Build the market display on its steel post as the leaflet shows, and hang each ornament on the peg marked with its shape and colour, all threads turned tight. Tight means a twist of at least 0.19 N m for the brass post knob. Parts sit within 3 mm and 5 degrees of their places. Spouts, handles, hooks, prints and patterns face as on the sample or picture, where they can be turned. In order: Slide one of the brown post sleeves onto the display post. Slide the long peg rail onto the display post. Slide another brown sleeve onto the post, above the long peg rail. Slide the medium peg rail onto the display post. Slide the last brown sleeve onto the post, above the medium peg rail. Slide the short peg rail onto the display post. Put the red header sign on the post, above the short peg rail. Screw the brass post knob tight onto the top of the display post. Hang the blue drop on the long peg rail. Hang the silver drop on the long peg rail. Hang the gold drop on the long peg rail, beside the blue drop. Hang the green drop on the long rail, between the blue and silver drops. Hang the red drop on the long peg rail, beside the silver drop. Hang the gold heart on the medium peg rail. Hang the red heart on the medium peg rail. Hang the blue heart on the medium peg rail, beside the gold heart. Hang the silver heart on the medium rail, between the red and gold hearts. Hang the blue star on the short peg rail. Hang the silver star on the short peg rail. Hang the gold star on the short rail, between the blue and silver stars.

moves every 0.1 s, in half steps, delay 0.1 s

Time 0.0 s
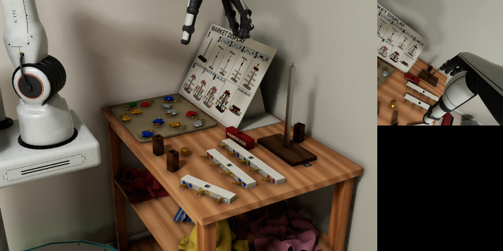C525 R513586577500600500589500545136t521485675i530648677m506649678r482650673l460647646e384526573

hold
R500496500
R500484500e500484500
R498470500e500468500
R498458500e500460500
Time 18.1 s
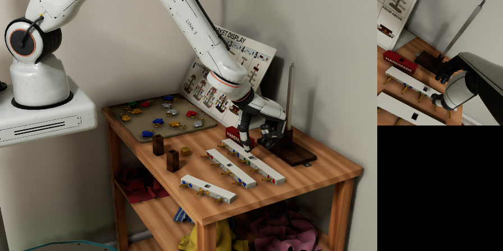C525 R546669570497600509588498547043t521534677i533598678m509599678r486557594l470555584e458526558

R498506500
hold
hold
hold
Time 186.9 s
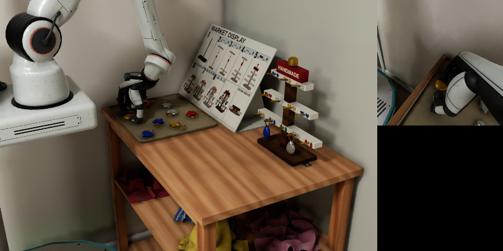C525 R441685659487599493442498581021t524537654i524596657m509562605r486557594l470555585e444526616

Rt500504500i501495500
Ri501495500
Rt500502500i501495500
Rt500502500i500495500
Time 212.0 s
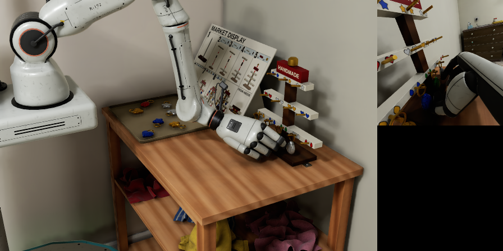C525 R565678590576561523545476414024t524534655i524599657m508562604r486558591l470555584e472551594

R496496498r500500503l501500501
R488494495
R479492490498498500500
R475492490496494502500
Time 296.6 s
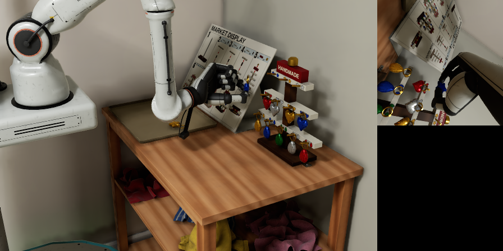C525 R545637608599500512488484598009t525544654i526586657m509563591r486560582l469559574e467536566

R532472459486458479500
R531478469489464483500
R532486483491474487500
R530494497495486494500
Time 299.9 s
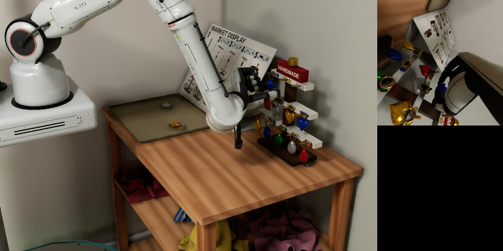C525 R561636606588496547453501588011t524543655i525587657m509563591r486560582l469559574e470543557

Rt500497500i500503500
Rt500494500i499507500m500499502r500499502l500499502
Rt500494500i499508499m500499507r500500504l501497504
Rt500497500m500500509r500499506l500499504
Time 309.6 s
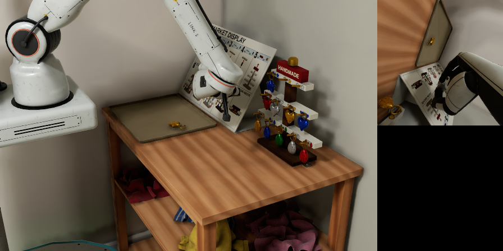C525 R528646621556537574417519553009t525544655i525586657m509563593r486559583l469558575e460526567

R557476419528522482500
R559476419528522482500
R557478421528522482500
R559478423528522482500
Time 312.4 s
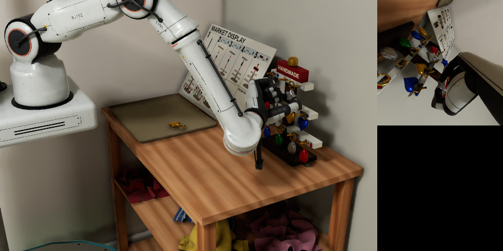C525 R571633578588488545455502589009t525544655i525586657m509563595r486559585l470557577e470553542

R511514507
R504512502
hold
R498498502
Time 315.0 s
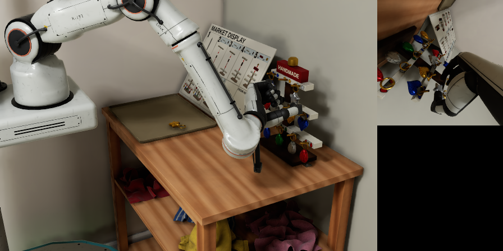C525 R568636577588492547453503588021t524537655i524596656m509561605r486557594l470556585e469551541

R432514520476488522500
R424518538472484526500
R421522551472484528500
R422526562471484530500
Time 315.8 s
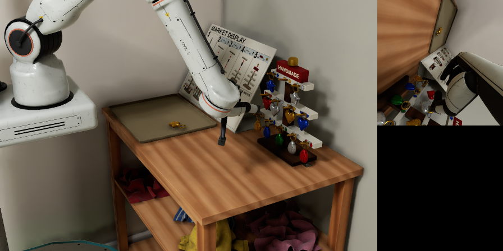C525 R535649597570542558432513572021t523537655i524596656m509561605r486557594l470556585e458527555

R425526576476482526500
R425526574478482526500
R423526576478480526500
R425526574478480522500
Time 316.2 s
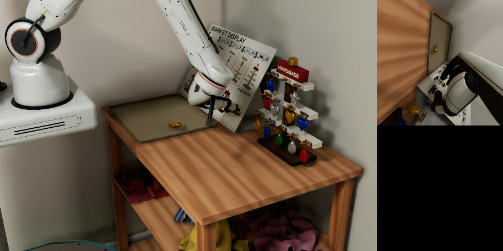C525 R518657614552564557421511560021t523537655i524596656m509561605r486557594l470556585e455522568

R425528576478480522500
R423528574480478522500
R423530574480478522500
R426532570480478520500
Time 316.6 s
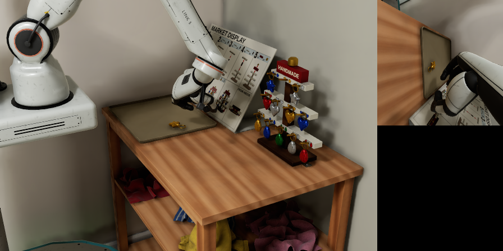C525 R501664630532580551411507545021t523537655i524596656m509561605r486557594l470556585e455522581

R432532562482478519500
R445532552485480515500
R461532539487484513500
R478528522491490509500
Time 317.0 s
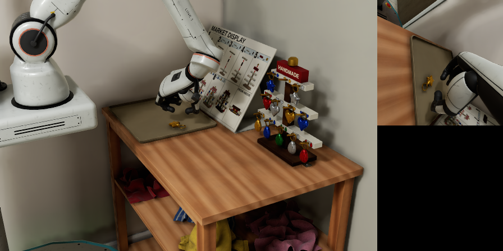C525 R486673642514589542405501530021t523537655i524596656m509561605r486557594l470556585e457527594

R489518509496494506500
R496506502
hold
hold
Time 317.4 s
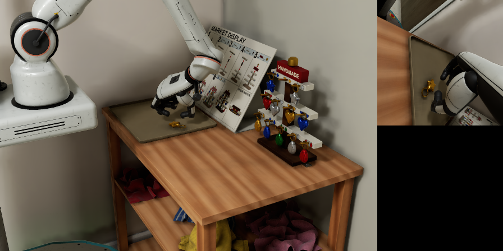C525 R484676645509591539404498527021t523537655i524596656m509561605r486557594l470556585e458529596

hold
R500508500500502500500
R500520502
R500526502
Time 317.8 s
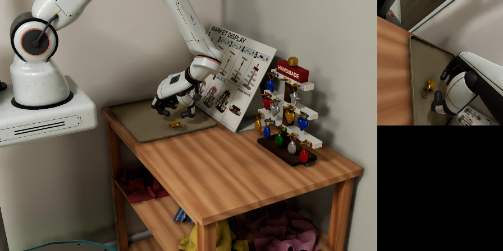C525 R484677645509591539404498528021t523537655i524596656m509561605r486557594l470556585e459531596

R500526502
R500522502
R498518500
R498510500
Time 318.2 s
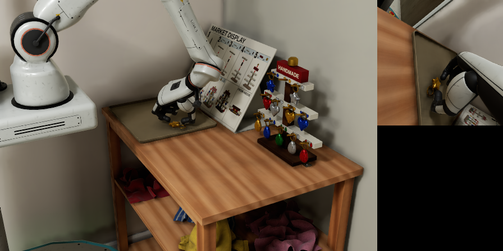C525 R484683645509591539404498528021t523537655i524596656m509561605r486557594l470556585e462534597

hold
hold
Rt501500500
hold
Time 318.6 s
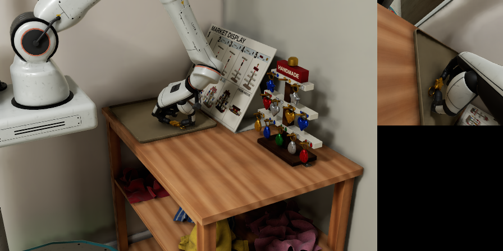C525 R484684646509591539404498528021t523537655i524596656m509561605r486557594l470556585e462535598

Rt501502500i500497500
Rt501505500i501495500
hold
Ri501495500
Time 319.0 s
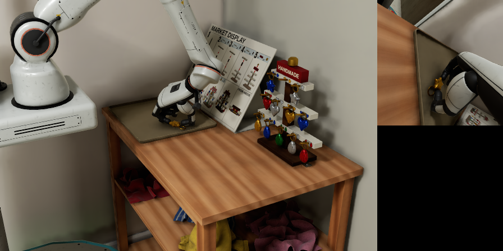C525 R484684646510591539404498528017t524539655i524593657m509561605r486557594l470556585e462535598

Ri500495500
Rt500502500i499500500
Rt500503500
Rt500504500
Rt500504500
Rt500504500
hold
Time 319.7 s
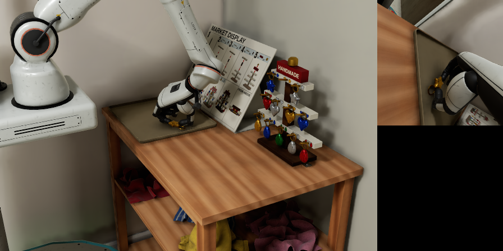C525 R484684646509591539404498528012t524544655i524592657m509561605r486557594l470556585e462535598

Rt501503500
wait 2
Rt501499499i501498499
Ri501497499m500500497r500500497l501500497
Rm500500495r500500496
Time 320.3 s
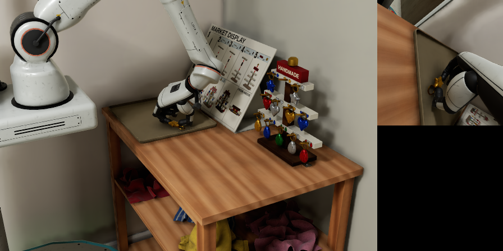C525 R484684646509591539404498528010t524545655i525591656m509561605r486557593l470556584e462535598

R500498498t500501499r500500496l501501496
Rm500500496r500500496l500501497
Rm500501497r500501497l500501497
Rm500501497r500501497
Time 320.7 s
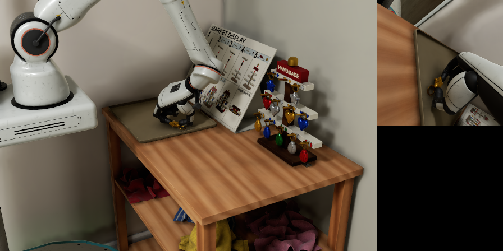C525 R485684645509591539404498528009t524545654i525590656m509562599r486557588l470557580e462535598

Ri500498500
R503488494501498494500
R509476489501494486500
R522466478500490478500
R533460467501486470500t500502499
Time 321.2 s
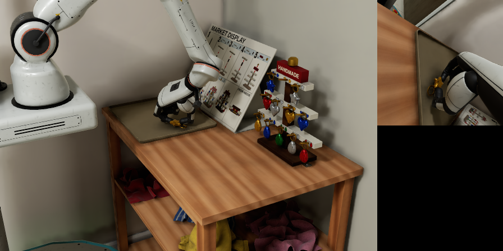C525 R486681644515590540403505525009t524545654i525590657m509563597r486558587l470557578e459530596

R544450454501482462500
R551446444500482458500i500498499l500500499
R555446441498482458500t501502500m500500499r499501499
R557448439498480458500t501503500m500500498r499501498
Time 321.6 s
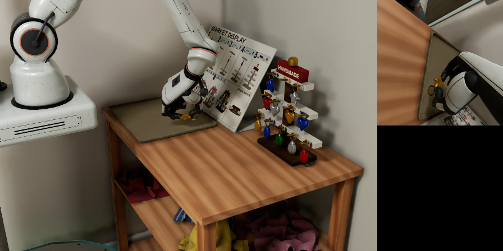C525 R496672635532584544405528514009t524546654i525590657m509563597r486558586l470557578e452520590

R555448439496480457500i501497499m500500497r499501498l501501498
R556446435496482455500t500503499m500500497r500501497l501501498
R556448435494482455500m500500497r500501497l501501498
R558448433494482457500t500503498i500497499l500501498
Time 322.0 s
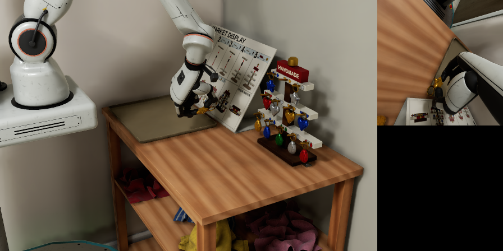C525 R511658620552569550421561498008t524546655i525589656m509563594r486559584l469558576e439509580

R556448435493482459500r500501498
R558450435492482457500m500501499
R560450433490482457500
R560450435489482459500
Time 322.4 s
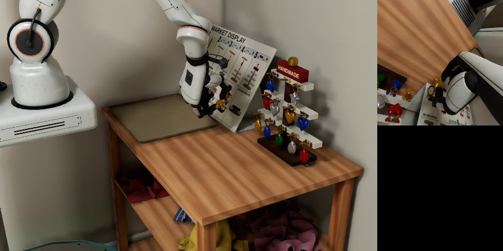C525 R525647606563553557445582485008t524546654i525589656m509563592r486560582l469559574e432505574

R562452437489480459500
R565454439489480459500
R567462450489480461500
R572466460489480463500
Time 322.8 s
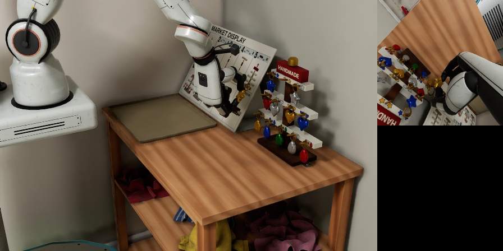C525 R539636594567538564475593472009t524546654i525589656m509564592r486560582l469559574e432505569

R576476474489482467500
R575488490492484473500
R556500505496490482500
R537502509497496488500
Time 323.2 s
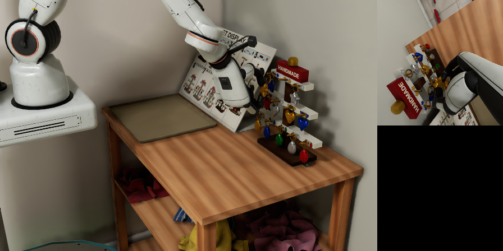C525 R555631590564528572500593464009t524546654i525589656m509564592r486560582l469559574e440509567

R519500508
hold
hold
hold
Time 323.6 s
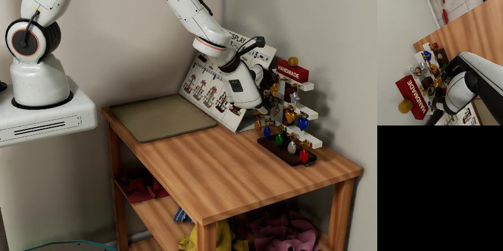C525 R558632591564526572504593463009t524546654i525589656m509564592r486560582l469559574e441510567

hold
hold
R496500504
hold
R498498502
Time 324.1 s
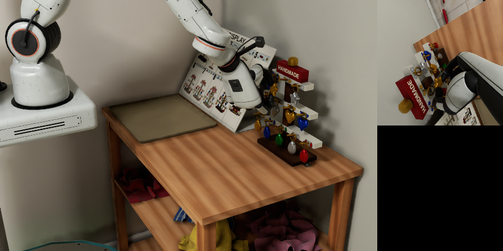C525 R558632592564526572504593463009t524546654i525589656m509564592r486560582l469559574e441510568

hold
hold
R500498500502496498500
R500500500504492494500
R500502500507492493500
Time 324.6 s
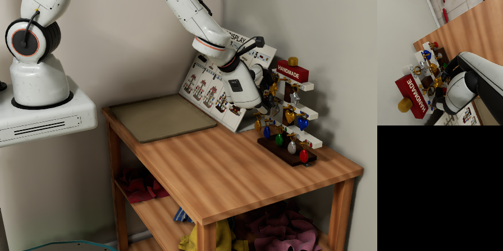C525 R558632592563525574506593464009t524546654i525589656m509564592r486560582l469559574e442511567

R502500500506492495500
R502500500506490495500
R504500500507490493500
R512504505
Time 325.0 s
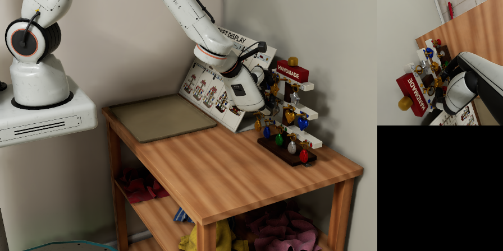C525 R559632592559518579512594469009t524546654i525589656m509564592r486560582l469559574e446514564

R519506510
R517512510
R509516507
R502508502
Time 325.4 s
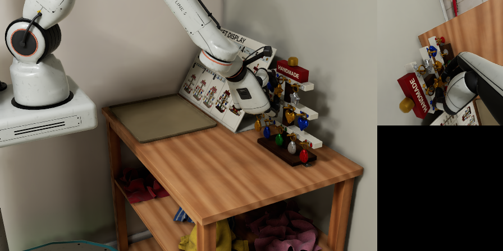C525 R563635594558516580514594470009t524546654i525589656m509564592r486560582l469559574e450517565

hold
Rt501504499
hold
Rt501503499
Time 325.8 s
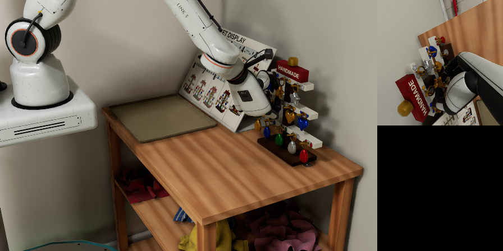C525 R563635594558516580514594470009t524546654i525588656m509564592r486560582l469559574e450517565

Rt500501500i500499500
Rt500499500i500501500
Rt500498500i500502500
Ri500502500
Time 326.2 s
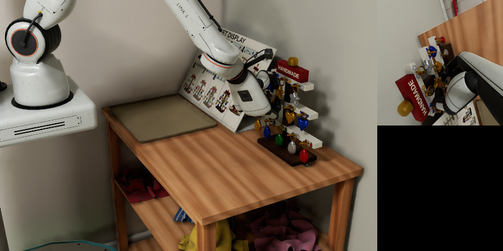C525 R563635594558516580514594470010t524545655i525589656m509564592r486560582l469559574e450517565

Rt500497500i500503500
Rt499495500i499505500m500499505r500498503l500499502
Rm500499508r500496505l500500504
Rt500496500m500500509r500496506l501498507
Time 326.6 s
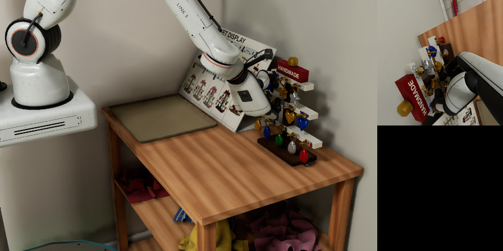C525 R563635594558516580514594470016t524541655i524593656m509563594r486559583l469558575e450517565

Rm500500508r500499508l500499505
Rm500499506r500501505
Rm500500503r500501505l500500502
Rm500500502l501500502
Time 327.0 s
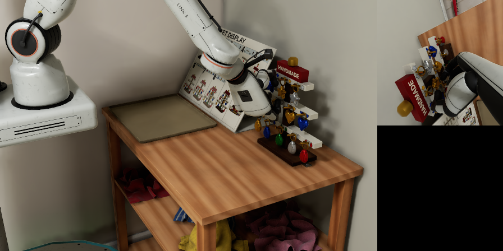C525 R563635594558516580514594470019t524538655i524595656m509562603r486557591l469557581e450517565

Rm500500501
Rl501499501
R491498493l501499501
R481496486
R471496481l500499501
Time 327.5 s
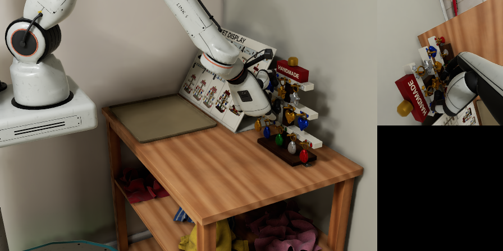C525 R562636594558516580514594470019t524538655i524595656m509562605r486557594l470556583e449517564

R466494477
R458488470
R453480468
R449470467
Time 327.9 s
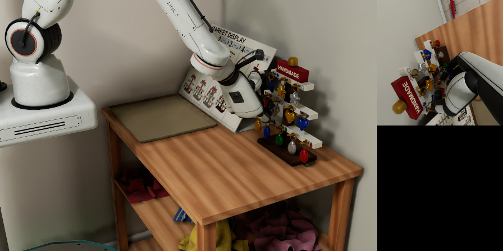C525 R554634588558516580514594470019t524538655i524595656m509562605r486557594l469555584e443512562

R449462467
R460466474
R473476484
R488488495
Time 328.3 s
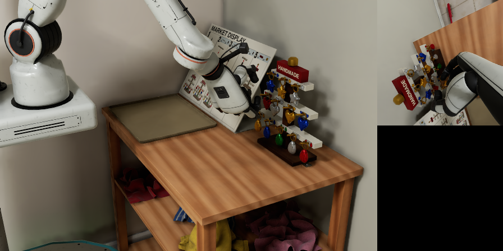C525 R545627581558517580514594470019t524538655i524595656m509562605r486557594l469555584e434507561

R496496500
hold
hold
hold
